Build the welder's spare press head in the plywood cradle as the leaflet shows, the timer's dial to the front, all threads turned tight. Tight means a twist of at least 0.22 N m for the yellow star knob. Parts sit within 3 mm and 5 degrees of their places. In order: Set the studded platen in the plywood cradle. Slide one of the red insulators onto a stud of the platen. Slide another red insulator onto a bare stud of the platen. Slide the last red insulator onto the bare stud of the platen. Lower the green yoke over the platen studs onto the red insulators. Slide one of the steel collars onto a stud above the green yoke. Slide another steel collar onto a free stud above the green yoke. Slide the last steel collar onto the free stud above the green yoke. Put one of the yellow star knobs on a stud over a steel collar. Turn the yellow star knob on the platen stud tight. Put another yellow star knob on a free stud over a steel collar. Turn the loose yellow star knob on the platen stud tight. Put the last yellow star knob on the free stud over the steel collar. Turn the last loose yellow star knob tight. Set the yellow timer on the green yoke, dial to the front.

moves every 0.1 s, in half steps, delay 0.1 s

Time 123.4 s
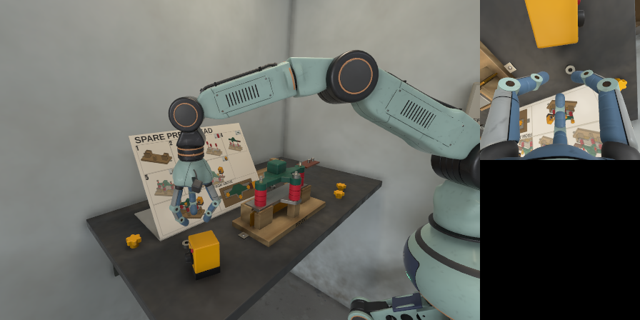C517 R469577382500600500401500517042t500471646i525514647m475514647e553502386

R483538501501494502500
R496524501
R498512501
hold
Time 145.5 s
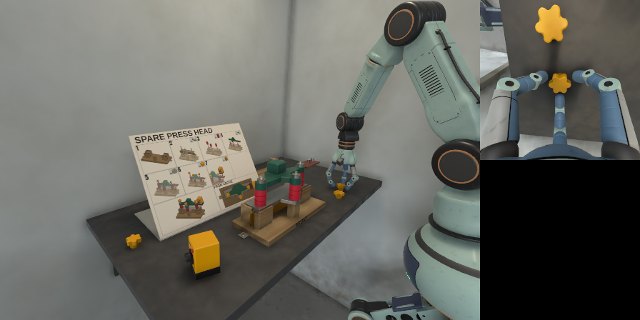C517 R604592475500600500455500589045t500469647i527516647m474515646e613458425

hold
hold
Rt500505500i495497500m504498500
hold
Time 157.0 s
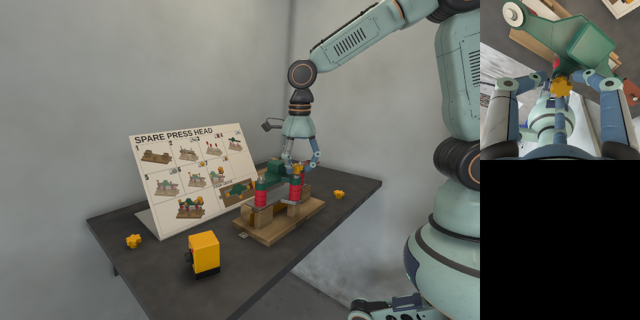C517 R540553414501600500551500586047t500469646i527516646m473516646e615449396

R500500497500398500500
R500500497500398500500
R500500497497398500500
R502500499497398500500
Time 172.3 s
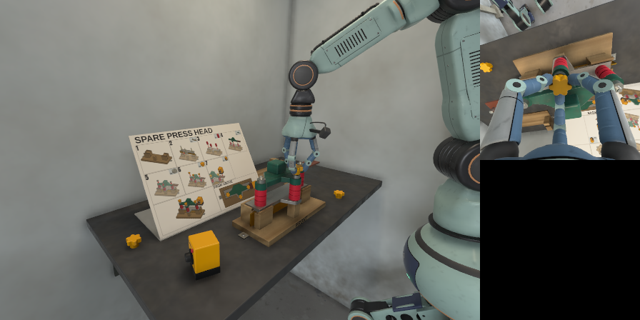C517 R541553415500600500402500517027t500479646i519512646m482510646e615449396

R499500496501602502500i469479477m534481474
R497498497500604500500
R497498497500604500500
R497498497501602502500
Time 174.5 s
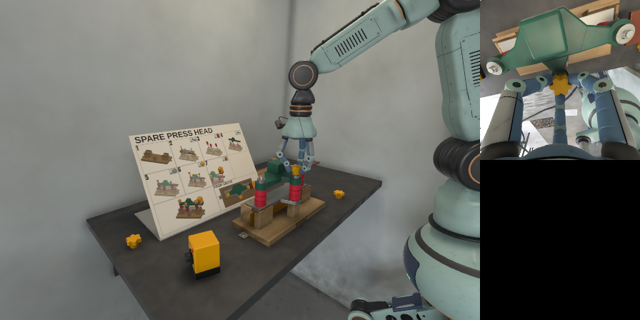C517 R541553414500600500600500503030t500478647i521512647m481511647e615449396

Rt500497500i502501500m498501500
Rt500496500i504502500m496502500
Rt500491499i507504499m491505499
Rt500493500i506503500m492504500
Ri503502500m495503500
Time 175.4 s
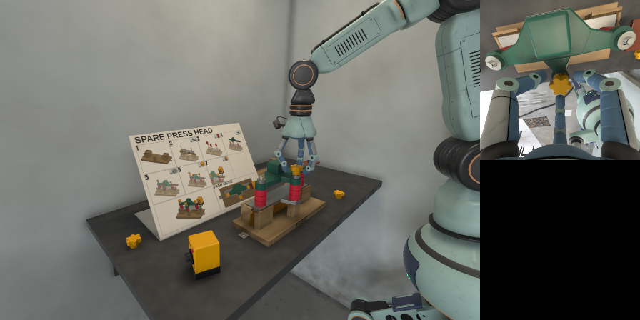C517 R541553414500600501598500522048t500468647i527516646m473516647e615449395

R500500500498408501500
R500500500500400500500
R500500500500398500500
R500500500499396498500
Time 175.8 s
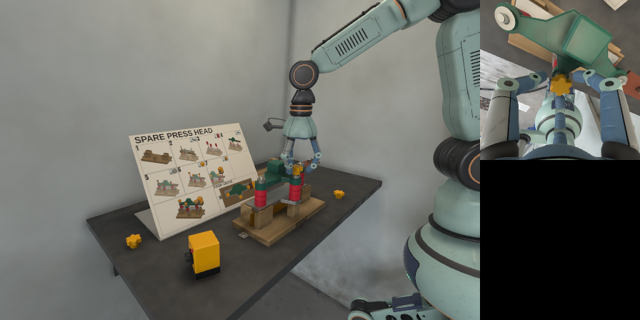C517 R541553414500600500559500581048t500468647i527516646m473516647e616449395

R500500500499398498500
R500502500500400500500
R500500500498400501500
R500500500499398498500
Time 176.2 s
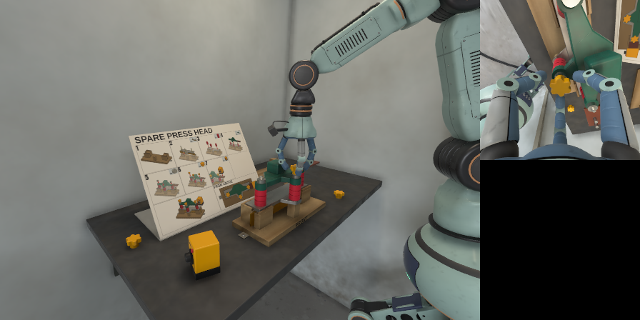C517 R541553414500600500486500599048t500468647i527516646m473516647e616449395

R500500500499400498500
R500500500500398500500
R500500500498398501500
R500500500499398498500
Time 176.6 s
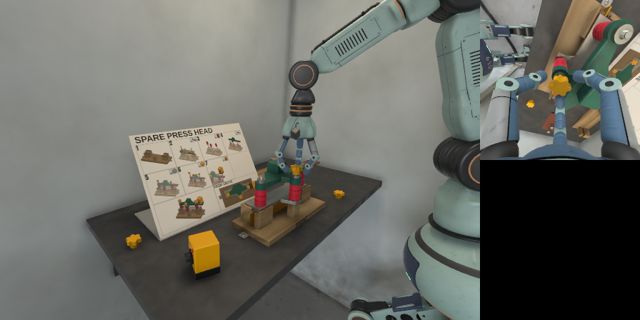C517 R541553414500600500421499562048t500468647i527516646m473516647e616449395

R500500500499400498500
R500500500500400500500
R500500500500398500500
R500500500500398500500
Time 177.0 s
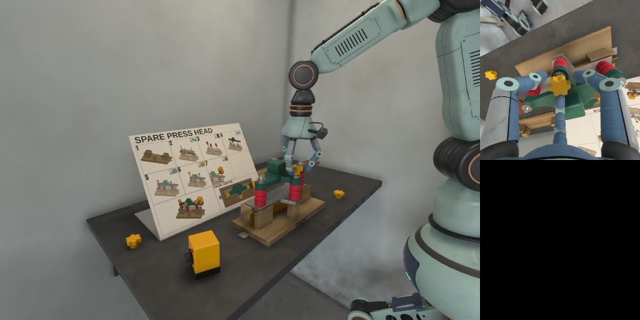C517 R541553414500600501400500492048t500468647i527516646m473516647e616449395

R500500500499398498500
R500500500499398498500
R500500500500398500500
R500500500498398501500
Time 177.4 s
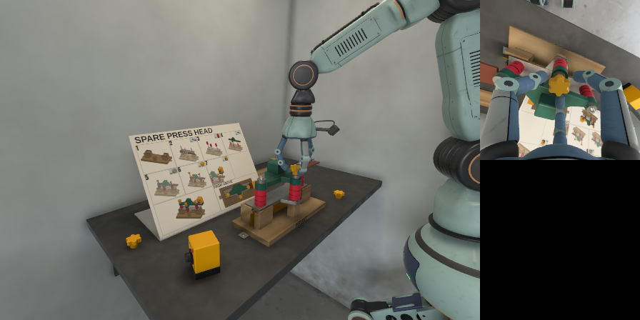C517 R541553414500600501434500425047t500468647i527516646m473516646e616449395

R500500500499398498500
R500500500500398500500
R500500500500398500500
R500500500500398500500
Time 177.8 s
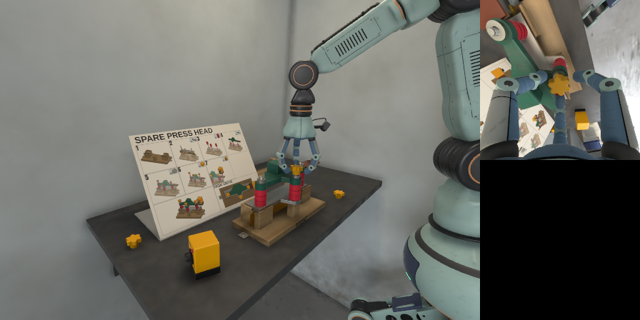C517 R541553414500600500505500400047t500468647i527516646m473516646e616449395

R500500500499398498500
R500500500499398498500
R500500500500404500500
R500500500498420501500
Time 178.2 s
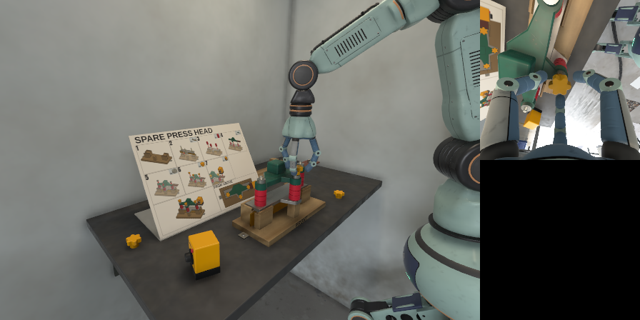C517 R541553414500600501572500430047t500468647i527516646m473516646e615449395

R500500500498444501500
R500500500500468500500
hold
hold
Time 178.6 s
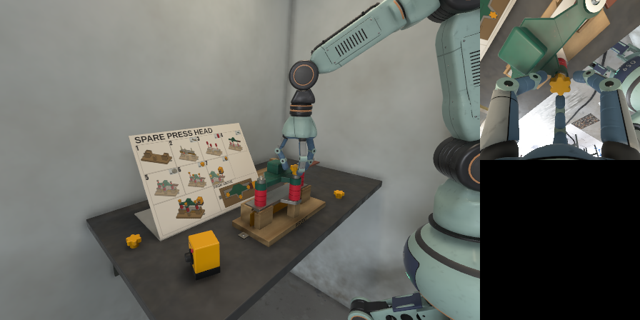C517 R541553414500600500588500452047t500468647i527516646m473516646e616449395

Rt500505500i496497500m504497500
hold
Rt500505500i496497500m504497500
Rt500505500i496498500m504498500
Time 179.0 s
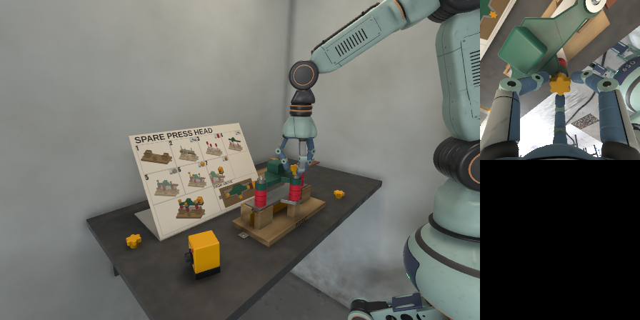C517 R541553414500600500588500452038t500473647i524514646m476514646e616449395

Rt500505500i496498500m504498500
Rt500501500i499500500m504498500
Rm504497500
Rt500508497i492495497m507496497
Rt500519492i479487489m519489489
Rt500523489i473484485m524486485
hold
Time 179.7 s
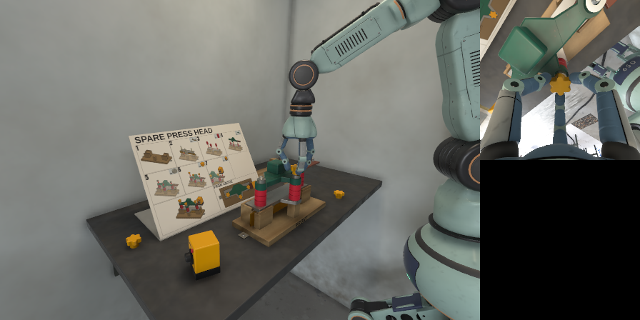C517 R541553414500600500588500452031t500477646i521513646m481511646e615449395

hold
R500500500500504500500t500521490i475484485m523487486
R500500500500524500500
R501500502500550500500
R501500502500576500500
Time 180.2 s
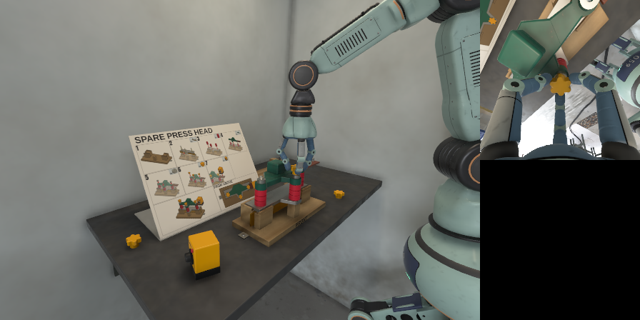C517 R541553414500600500577500436031t500477646i521512646m481511646e615449396

R500500500500594500500t500522489i474484484m524486485
R502500499500600500500t500525487i471482481m527484482
R502500499500602500500t500527485i468480478m530483479
R502500499502602499500t500529484i467480476m532482477
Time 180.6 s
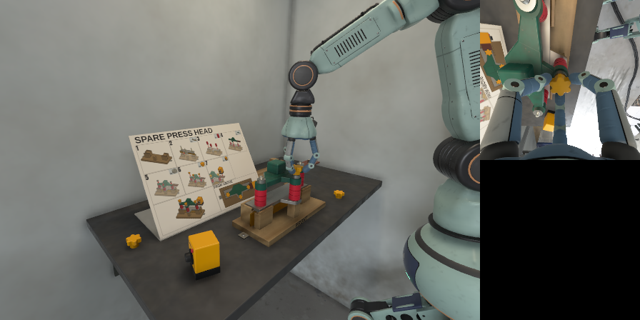C517 R541553415500600500515500401030t500477646i521512646m481511646e615449396

R502500499502600499500
R502498499501602502500
R503498497501602502500
R503500497500602500500
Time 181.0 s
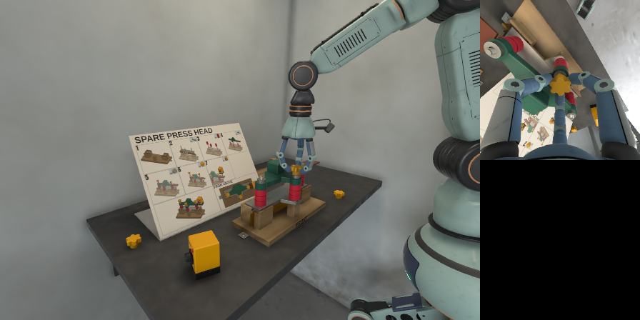C517 R541553415500600501443500418030t500477646i520512646m481511646e615449396

R500500497500602500500
R500498497500602500500
R502498496500602500500
R500500497500600500500
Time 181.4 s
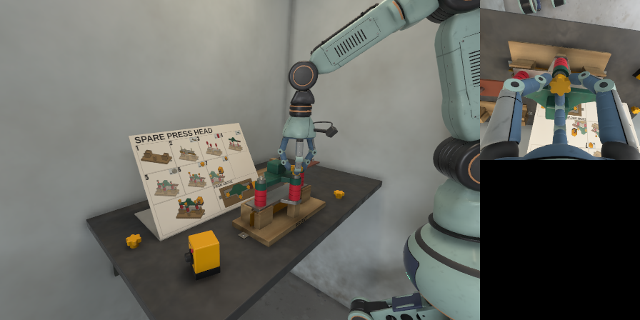C517 R541553415500600500402500480030t500477646i520512646m481511646e615449396

R499498496501602502500
R499498496501602502500i468479477
R499500496500604500500
R499498496500600500500
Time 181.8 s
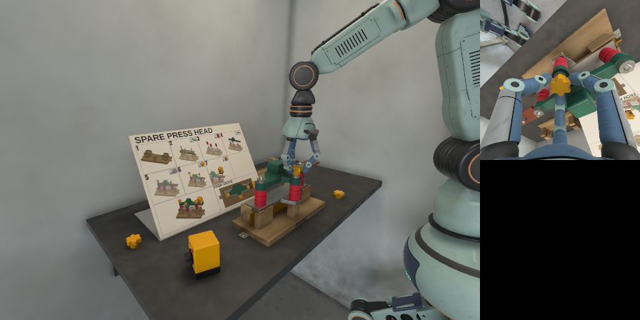C517 R541554415500600500416500554030t500477646i520512646m481511646e615449396

R497498497501600502500
R497500497501604502500
R497498497500602500500
R497498497500602500500
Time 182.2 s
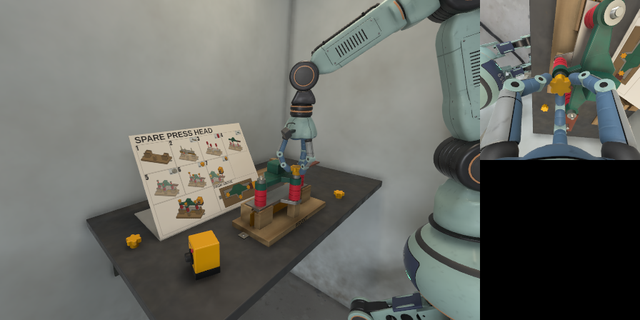C517 R541554415500600500475500597030t500477646i521512646m481511646e615449396

R496500498501602502500
R496498498501602502500
R497498500500602500500
R497500500500602500500
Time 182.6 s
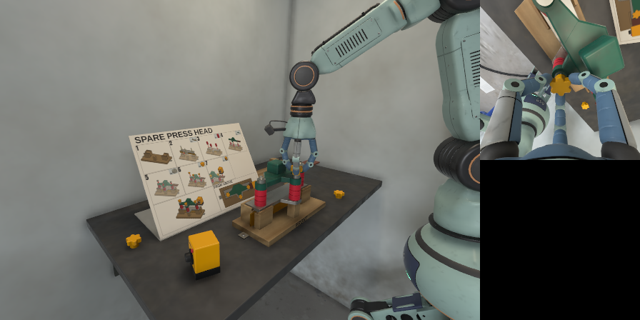C517 R541554415500600500549500587030t500477646i521512646m481511646e615449396

R497498500503602500500
R497498500503600500500
R497500500500600500500
R498500501500582500500
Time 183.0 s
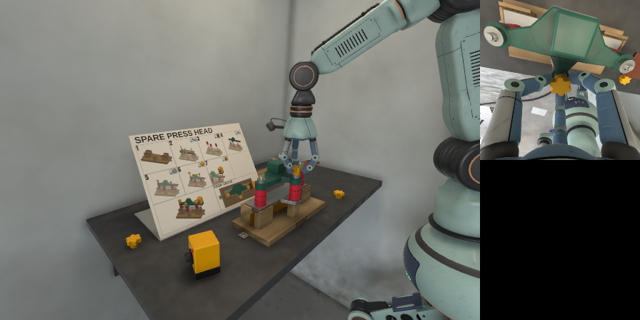C517 R541554414500600500596500529030t500477646i521512646m482512646e615449396

R498498501500558500500
R500498500500530500500
hold
hold
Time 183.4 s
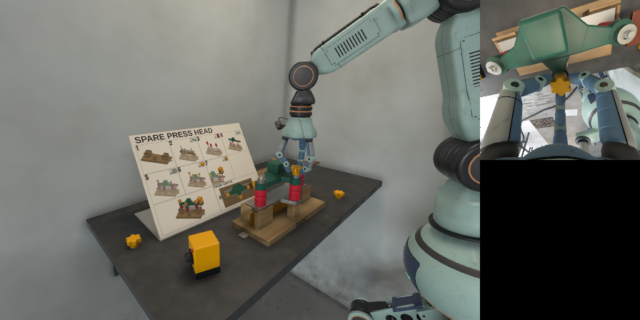C517 R541554414500600500600500503030t500477646i521512646m482511646e615449396

R500498500500500500500
hold
Rt500515494i482488491m517489491
Rt500499500i499500500m501500500
Rt500498500i502501500m498501500
Rt500496500i503502500m497502500
Rt500494500i505503500m494503500
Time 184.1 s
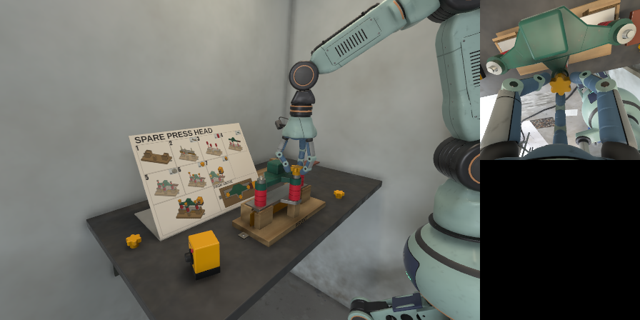C517 R541553414500600500600500503036t500474646i524514647m479513646e615449396

Rt500494500i505503500m493503500
Ri502501500m495502500
Rt500499500
R500502500500486500500
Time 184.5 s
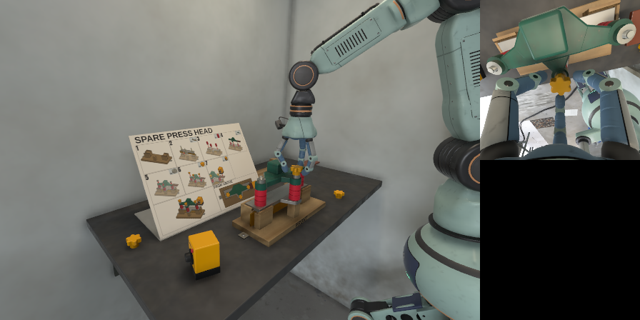C517 R541553414500600500600500503047t500468647i527516647m473516646e615449396

R500502500500460500500
R500500500500434500500
R500500500500412500500
R500500500500400500500
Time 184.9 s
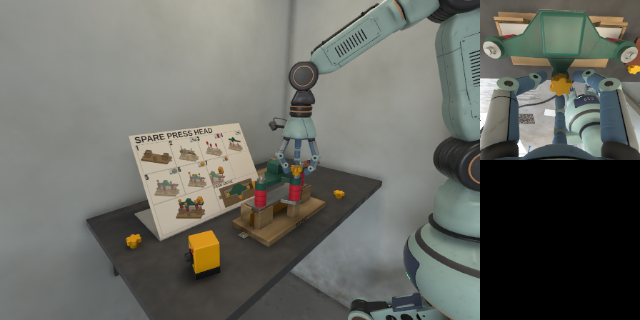C517 R541554414500600500588500547047t500469647i527516647m473516646e615449396

R500500500500396500500
R500500500499394498500
R500500500499394498500
R498500501498394501500i501500500
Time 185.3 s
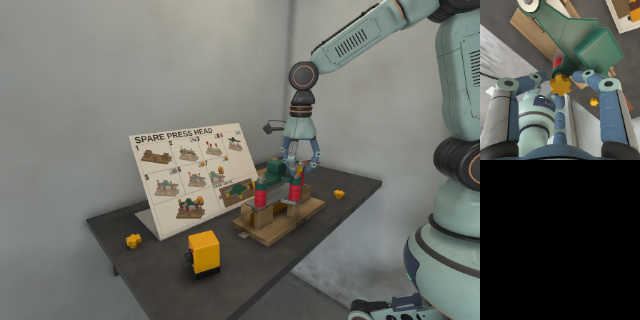C517 R541553414500600501529499596046t500469647i525516646m473516646e615449396

R498500501497394500500
R500502500499396498500i502500500
R500502500500394500500
R500500500500396500500
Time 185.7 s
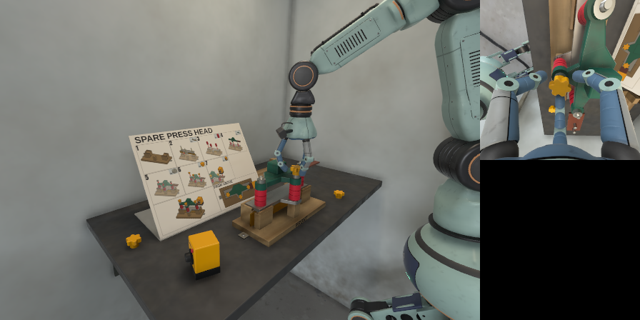C517 R541554414500600500452499588047t500469647i527516646m473516646e615449396

R500498500499396498500
R500500500499394498500
R500500500500394500500
R500500500500394500500
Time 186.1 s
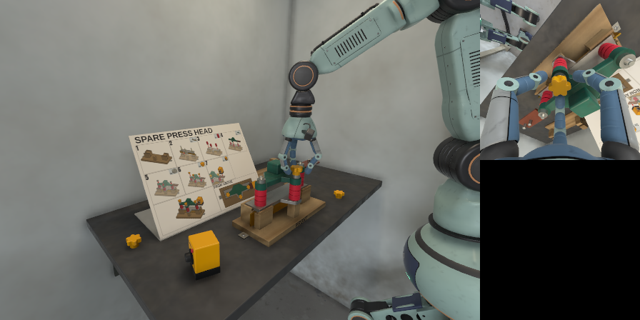C517 R541554415500600501404500528047t500469647i528516646m473516646e615449395

R500500500499394498500
R500500500499396498500
R500500500497396500500
R500502500497394500500
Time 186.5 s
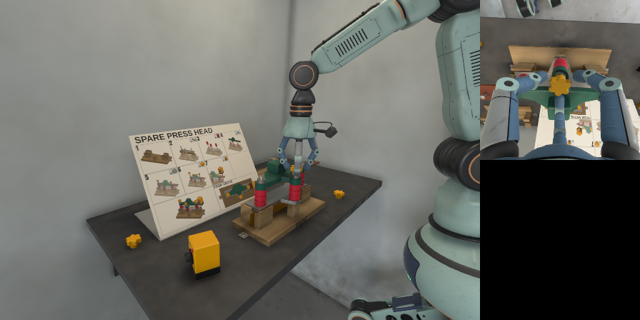C517 R541553414500600500412500452047t500469647i528516646m473515646e615449395

R500502500500394500500m499501501
R500500500500394500500
R500500500500394500500
R500500500500406500500
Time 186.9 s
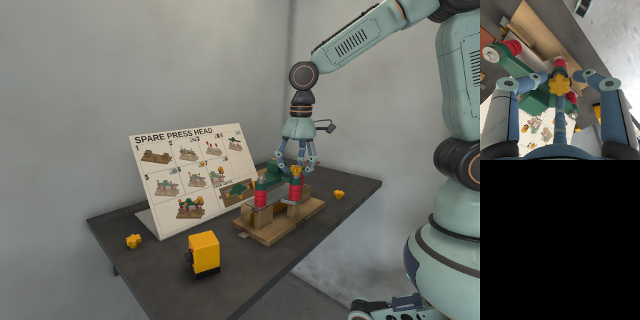C517 R541554414500600500473500404048t500469647i528516646m472516647e615449396

R500500500500428500500
R500500500500454500500
hold
R500500500500496500500
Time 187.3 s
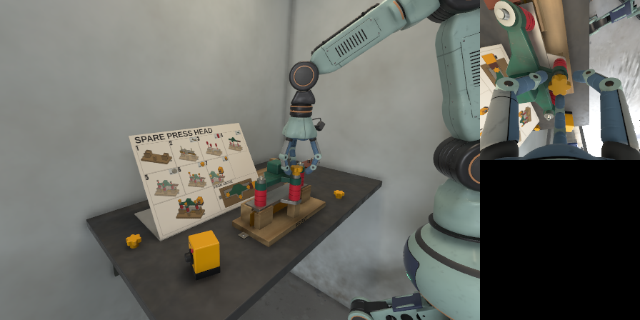C517 R541554414500600500510500401048t500469647i528516646m472516647e615449396

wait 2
Rt500505500i496498500m505497499
R498500501
Rt500505500i496498500m505497500
Rt500505500i496498500m504498500
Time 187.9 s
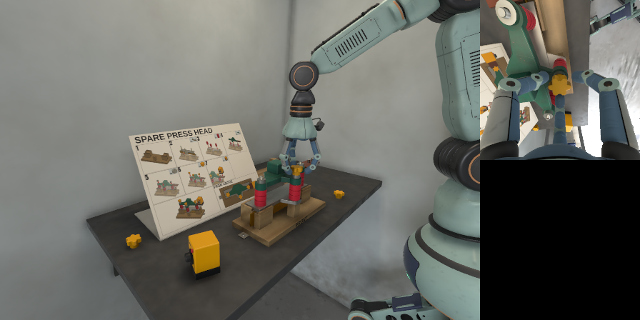C517 R541554415500600500510500401040t500473647i525514646m476514646e615449396

Rt500505500i496498500m504498500
Rt500505500i496498500m505498500
Rt500499500i496498500m504498500
R499500498t500499500i501500500m502499500
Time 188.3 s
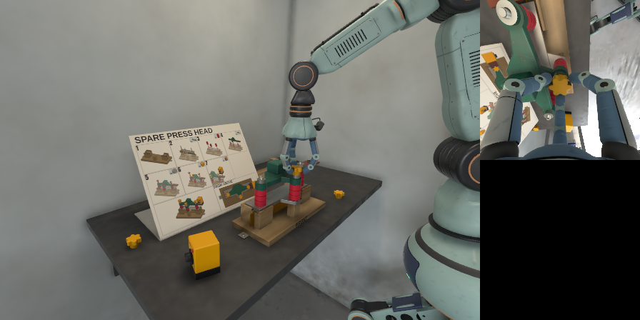C517 R541554415500600500510500401031t500477647i521512647m480512647e615449396

Rt500512495i487492494m513492494
Rt500524489i474486485m524486485
Rt500531483i466481475m532481475
hold
Rt500528484i467481476m531481476
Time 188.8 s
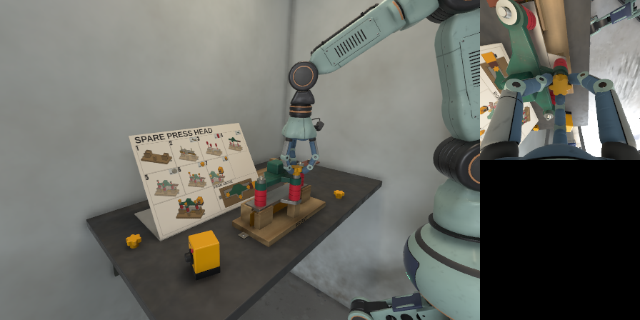C517 R541554415500600500510500401027t500479646i520511646m483510646e615449396

hold
R500498500500514500500
R500498500500540500500
R500498500500568500500
R500498497500592500500
